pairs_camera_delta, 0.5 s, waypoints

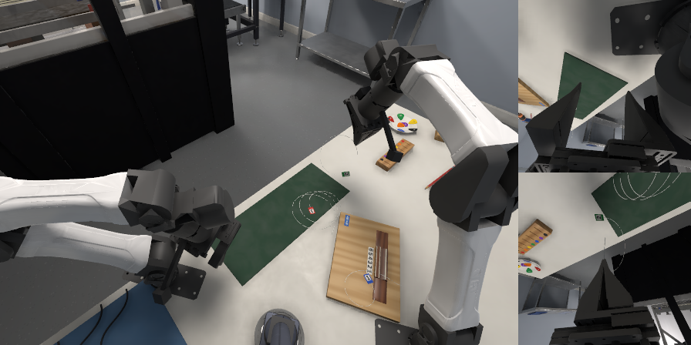R 262 -82 676, -15 32 94, -93 27 -24, 0. L -119 186 579, 24 40 88, -84 -37 39, 75. Camera 642, 0 -65 -76

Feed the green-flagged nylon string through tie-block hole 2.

R: position x=+0 y=+0 z=+0 | L: position x=+0 y=+0 z=+0 rotation rx=+0.3 ry=+0.3 rz=-0.2
